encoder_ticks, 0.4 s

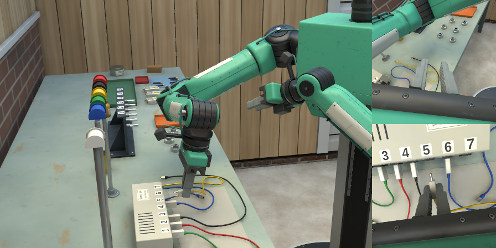R joints 63 33 -61 96 55 -104 90, 646 -197 90, 18 -13 -98, -63 -78 -1, 9. L joints 59 17 -59 123 -103 61 -26, 395 -151 261, -10 -88 -47, -90 28 -33, 22. Torso joints 597. Camera 1476 521 700, -71 -61 -36, -64 77 -3
2765,2424,1354,3144,2676,862,3076,9,2723,2238,1381,3443,881,2737,1753,22,597

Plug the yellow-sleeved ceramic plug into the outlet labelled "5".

2737,2409,1329,3097,2631,895,3093,0,2722,2238,1381,3443,881,2737,1753,22,597
